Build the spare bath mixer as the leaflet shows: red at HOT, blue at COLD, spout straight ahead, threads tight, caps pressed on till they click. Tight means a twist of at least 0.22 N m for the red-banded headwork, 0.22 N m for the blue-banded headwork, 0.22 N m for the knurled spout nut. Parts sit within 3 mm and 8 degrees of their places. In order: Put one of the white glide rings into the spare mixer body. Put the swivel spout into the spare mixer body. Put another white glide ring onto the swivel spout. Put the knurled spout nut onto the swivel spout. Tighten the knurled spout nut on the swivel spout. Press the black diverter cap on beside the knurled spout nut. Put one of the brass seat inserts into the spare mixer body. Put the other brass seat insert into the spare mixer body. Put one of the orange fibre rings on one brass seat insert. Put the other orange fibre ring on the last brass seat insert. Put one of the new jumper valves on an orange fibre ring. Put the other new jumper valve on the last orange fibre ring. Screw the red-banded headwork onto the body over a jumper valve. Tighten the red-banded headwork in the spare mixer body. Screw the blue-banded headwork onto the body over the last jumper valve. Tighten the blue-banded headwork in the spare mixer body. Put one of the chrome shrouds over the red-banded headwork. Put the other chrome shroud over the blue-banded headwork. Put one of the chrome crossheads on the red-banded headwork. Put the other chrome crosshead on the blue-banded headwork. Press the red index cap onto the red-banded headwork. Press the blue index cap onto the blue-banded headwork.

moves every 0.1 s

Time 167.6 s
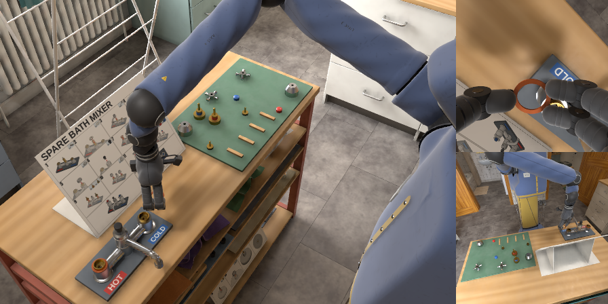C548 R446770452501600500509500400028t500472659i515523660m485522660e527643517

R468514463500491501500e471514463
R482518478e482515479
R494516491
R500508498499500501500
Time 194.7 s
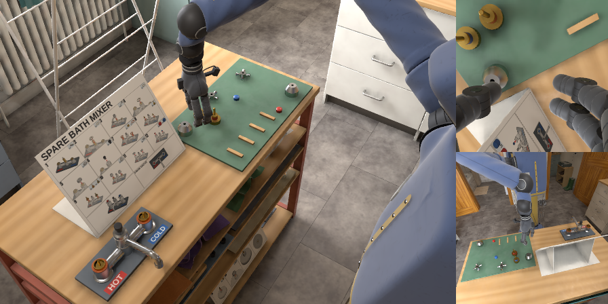C548 R476760531501600499541499409053t500455677i515531678m485531678e576637557

R524507555501495501500t500512500i500495500m500496500e530508518
R522513550501496500500t500512500
R519519542501497500500t500501500i500497500m500498500e519522517
R512521526501498500500t500503499i500496499m500496499e512529516
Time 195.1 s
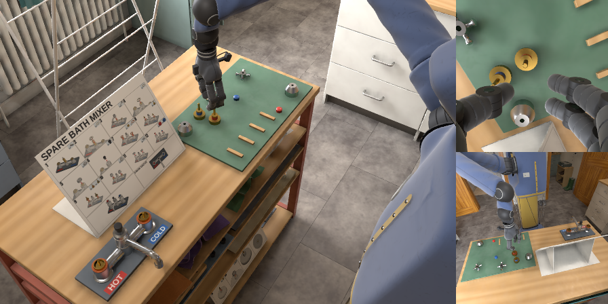C548 R486766552500600499547499412037t500468677i515527678m485527678e588642564

R506519513t500501500i500499500m500499500e505525511
R502511503t500506499i500498499m500498499
Rt500507499i500497499m500497499
Rt500499500i500501500m500501500
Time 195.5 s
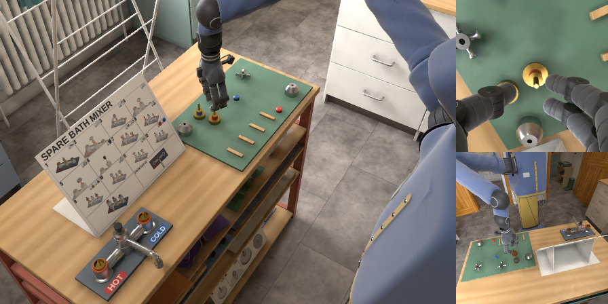C548 R487772557500600500547500412030t500472676i515524677m485524677e589648567

Rt500500501i500503501
R501500498m500503501
R501507498
R501515498t500501500
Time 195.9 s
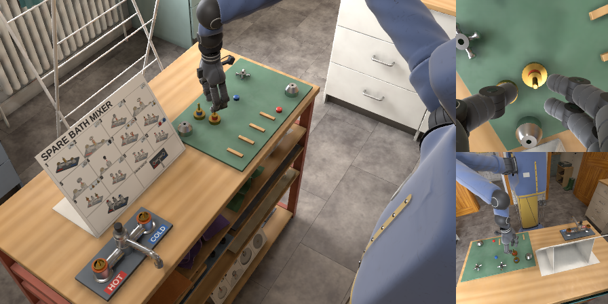C548 R487773556500600500547500412032t500471677i515526678m485526678e589648567

R501522498
R501524498
R501522499
R500516499
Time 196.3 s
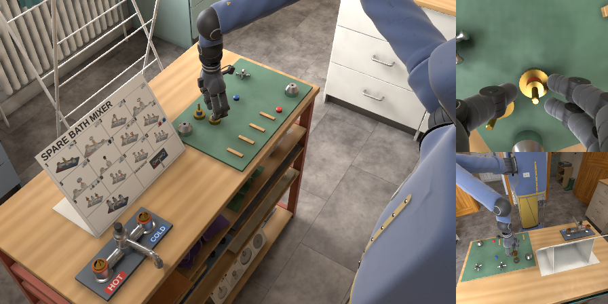C548 R487783556500600500547500412032t500472677i515526678m485526678e587654568

R500508498e499513503
hold
R501498499
hold
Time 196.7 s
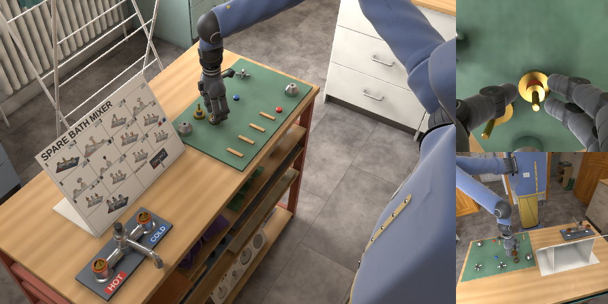C548 R487785556500600500547500412032t500472677i515526678m485526678e587656569

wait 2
R501499499t500505500i500494500m500495500
R501499500
Rt500505500i500494500m500495500
Rt500505500i500494500m500495500
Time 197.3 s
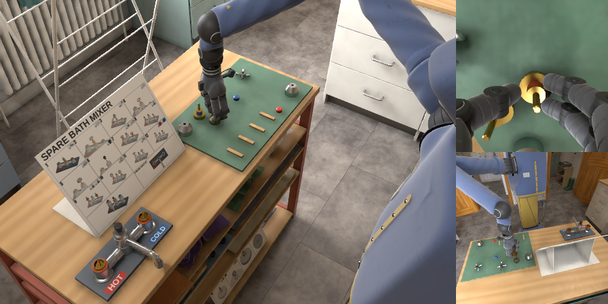C548 R488785557500600500547500412022t500477677i515521678m485522678e587657569

Rt500505500i500494500m500495500
Rt500505500i500494500m500495500
Rt500505500i500499500m500495500
Rt500501500i500498499m500499500
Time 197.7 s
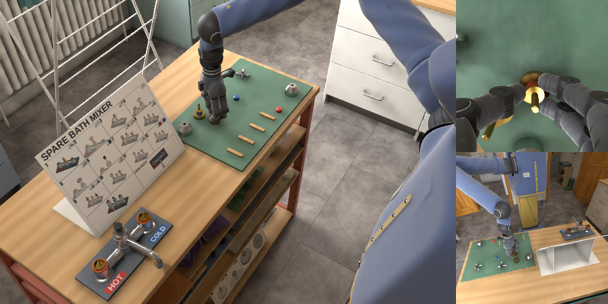C548 R488785556500600500547500412013t500482677i515516678m485517679e587657569

Rt500510496i500491496m500492497
Rt500518491i500484493m500486494
Rt500519491i500484494m500485494
R500496498t500519491m500485494
R499487496t500518492i500485494
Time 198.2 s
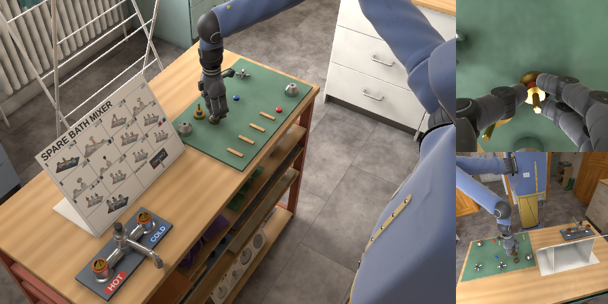C548 R488785556500600500547500412008t500484676i515514678m485516678e587657569

R497476491500499500500
R490469477500494500500
R482466461500487500500t500519491i500484493m500484493e480481486
R476468449500478500500t500522489i500482492m500482492e470478480
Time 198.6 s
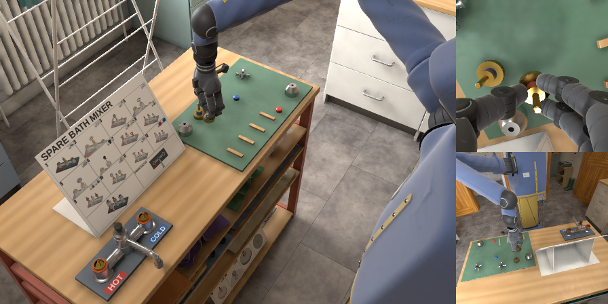C548 R482773545500600500558500419008t500484676i515514678m485516677e584650566

R474472445500470500500t500524488i500480491m500480491e467478477
R474475443500466500500t500526487i500479491m500479491e465481475
R474477443500465500500e465481473
R473477442500465500500t500525487e464481470
